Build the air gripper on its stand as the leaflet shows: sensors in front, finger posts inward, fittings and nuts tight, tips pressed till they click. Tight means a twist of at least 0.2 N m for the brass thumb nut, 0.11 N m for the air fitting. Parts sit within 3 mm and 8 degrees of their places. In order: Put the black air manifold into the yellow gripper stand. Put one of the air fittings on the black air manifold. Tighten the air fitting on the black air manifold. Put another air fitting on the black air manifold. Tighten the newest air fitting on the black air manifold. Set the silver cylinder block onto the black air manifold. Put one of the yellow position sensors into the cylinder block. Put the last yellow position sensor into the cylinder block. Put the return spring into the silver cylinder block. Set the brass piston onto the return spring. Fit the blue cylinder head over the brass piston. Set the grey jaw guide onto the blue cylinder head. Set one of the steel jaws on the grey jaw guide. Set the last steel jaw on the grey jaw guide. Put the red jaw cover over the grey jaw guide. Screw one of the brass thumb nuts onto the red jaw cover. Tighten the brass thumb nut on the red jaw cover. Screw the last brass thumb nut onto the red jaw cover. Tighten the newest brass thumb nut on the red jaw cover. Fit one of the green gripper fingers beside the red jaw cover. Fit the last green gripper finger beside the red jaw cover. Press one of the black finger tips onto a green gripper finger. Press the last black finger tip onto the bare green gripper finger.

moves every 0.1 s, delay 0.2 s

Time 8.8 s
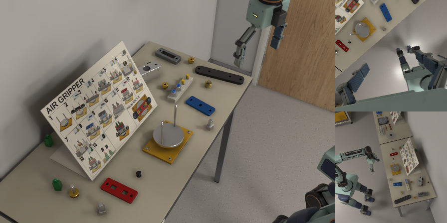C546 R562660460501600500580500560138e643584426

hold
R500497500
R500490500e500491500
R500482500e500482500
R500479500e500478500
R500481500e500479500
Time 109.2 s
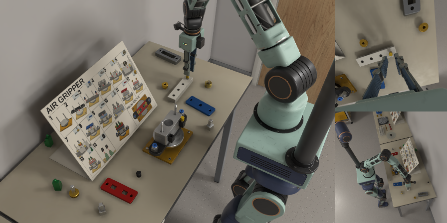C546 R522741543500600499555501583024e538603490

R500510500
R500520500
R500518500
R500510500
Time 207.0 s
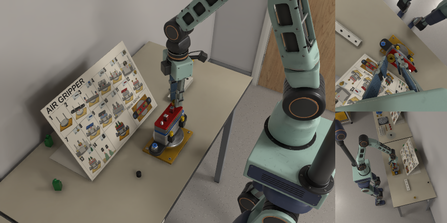C546 R506714471501600500534499406025e554580435

R500500500500545500500
R500500500500535500500e493502490
R500501500500530500500e487505482
R500501500500526499500e481508473
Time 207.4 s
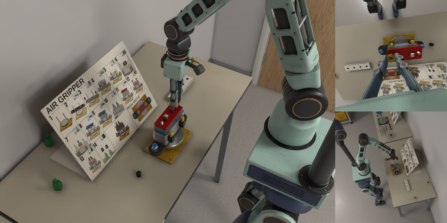C546 R506714471500600500456500410025e551581431

R500500500500515499500
Re494503491
hold
R500500500500500500500
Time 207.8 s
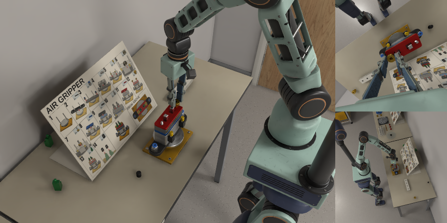C546 R506714471501600499427500432025e546583423

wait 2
R500500500500500500510
R500500500500500500508
Re498501496
hold
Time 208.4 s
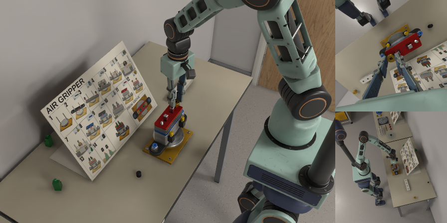C546 R506714471501600499426500432025e545583422

hold
hold
R500500500500494500500
R500500500500474500500e503498503
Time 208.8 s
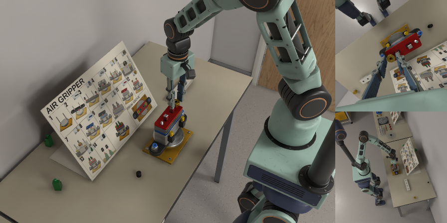C546 R506714471501600499426500432033e545584421

R500499500500455500500
R500499500500446500500
R500499500500445500500
R500500500500445500500
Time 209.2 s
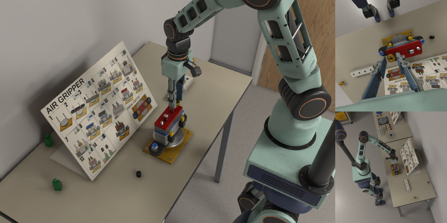C546 R506714471501600499465500406033e547582425

R500500500500444501500
R500500500500445501500
R500500500500445500500
R499500500500444500500
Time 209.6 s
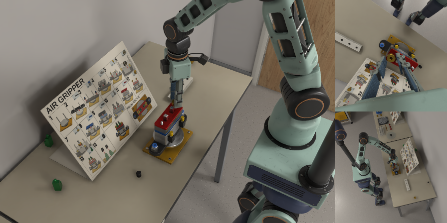C546 R506714471501600500537500407033e550581429

R500500500500444500500
R501500500500445500500
R500500500500446500500
R499500500500445500500
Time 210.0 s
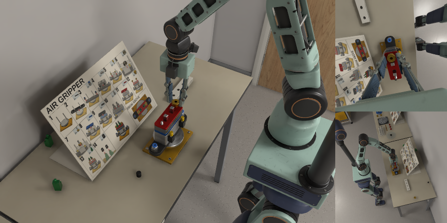C546 R506714471501600500597499475033e553580434

R500499500500444500500
R500499500500445500500
R500500500500445500500
R500500500500445500500
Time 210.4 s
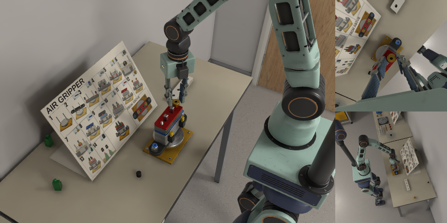C546 R506714471500600500589500546033e555580437

R500500500500445499500
R500500500500444499500
R500501500500445500500
R501501500500445500500
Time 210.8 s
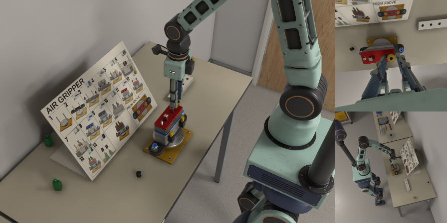C546 R506714471501600500525500597033e557580440

R501500500500445500500
R500500500499444500500
R500500500500445500500
R500500500500445500500
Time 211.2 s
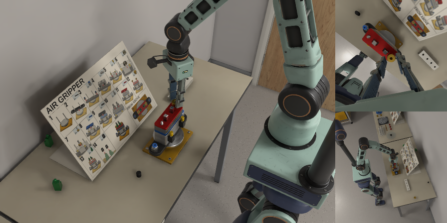C546 R506714471501600500445500583033e559580443

R500500500500444500500
R500500501500444500500
R500500500500445500500
R500500500500445500500
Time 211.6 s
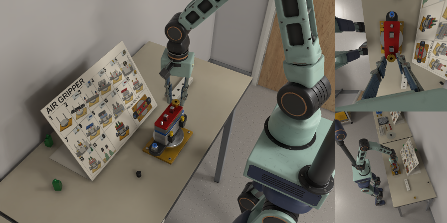C546 R506714471501600500401501514033e561580447

R500500500500450500500
R500500500500470500500
hold
hold
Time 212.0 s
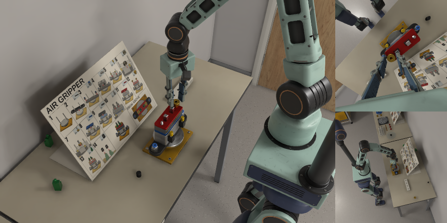C546 R506714472501600500421501439033e563581451

R500500500500500500483
hold
hold
hold
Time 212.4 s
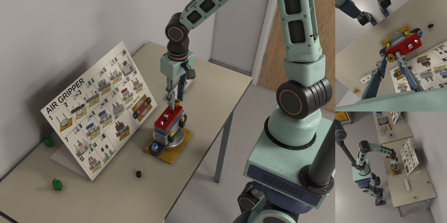C546 R506714471501600500427501432032e563581451

hold
hold
hold
R500500500500516500500
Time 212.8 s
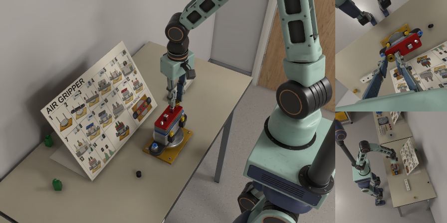C546 R506714471501600500427501432025e563581451

R500500500500539500500
R500500500500554500500
R500500500500557500500
R500500500500557500500
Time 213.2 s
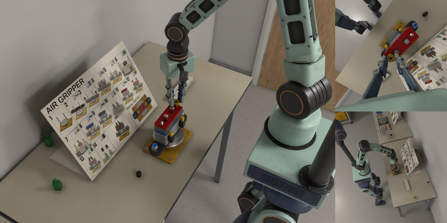C546 R506714471501600500407501464025e563581450

R500500500500558500500
R500500500500558500500
R500500500500557500500
R500500500500558500500
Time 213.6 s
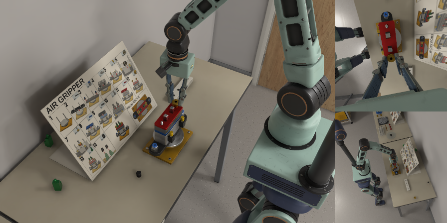C546 R506714471501600499413501549025e560580446

R500500500500559500500
R500500500500558500500
R500500500500558500500
R500500500500557500500
